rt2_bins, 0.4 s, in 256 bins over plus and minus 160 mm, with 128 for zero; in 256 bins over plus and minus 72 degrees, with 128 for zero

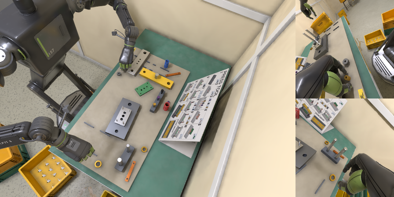R 460 -328 177, 0 0 -100, 100 8 0, 14, tips 15 26 125, 15 67 125, 6 43 74, -10 41 66, -21 39 60. L 314 221 30, 0 0 -100, -17 98 0, 15, tips 15 -25 125, 15 -68 125, 7 -43 74, -10 -40 66, -21 -39 60. Base. Camera 719 -380 972, -16 44 -88, 89 46 7

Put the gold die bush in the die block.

0 128 128 128 128 128 128 217 128 128 128 128 128 128 128 128 128 128 128 128 128 128 128 128 128 128 128 128 128 240 128 122 128 128 132 128 128 128 128 128 128 128 128 128 128 128 128 128
